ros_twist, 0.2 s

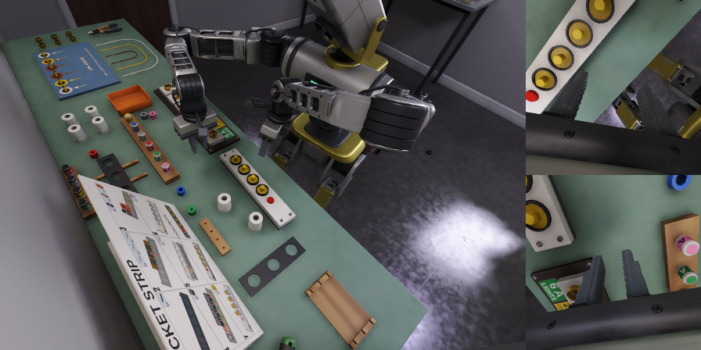R 380 -221 97, 0 0 -100, 97 -23 0, 22. L 243 -66 115, 5 -14 -99, -96 -29 -1, 60. Base. Camera 720 251 696, -51 -34 -79, -64 76 9

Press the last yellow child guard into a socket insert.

right_twist: {linear: {x: 0.000, y: 0.000, z: 0.000}, angular: {x: 0.00, y: 0.00, z: 0.00}}
right_gripper: {position: 0.022}
left_twist: {linear: {x: -0.114, y: 0.141, z: 0.037}, angular: {x: 0.44, y: 0.15, z: 0.00}}
left_gripper: {position: 0.060}
cmd_vel: {linear: {x: 0.000, y: 0.000}, angular: {z: 0.00}}
